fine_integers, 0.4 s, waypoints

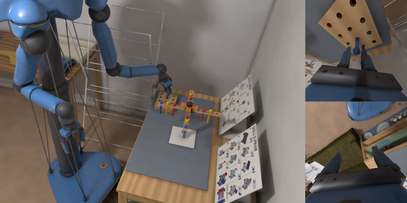R 225 -236 973, 14 -2 -99, 14 99 0, 94. L 395 555 894, 19 32 -93, -86 51 0, 33. Base. Camera 927 -877 2004, -32 71 -63, 88 46 7
22465,-23592,97285,2124,29963,-164,9400,39506,55531,89418,-13807,24344,2678,3250,0,0,0

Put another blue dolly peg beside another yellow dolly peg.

22465,-23563,97232,2070,30049,-82,9400,39516,55544,89527,-13713,24322,2656,0,-22,6,7
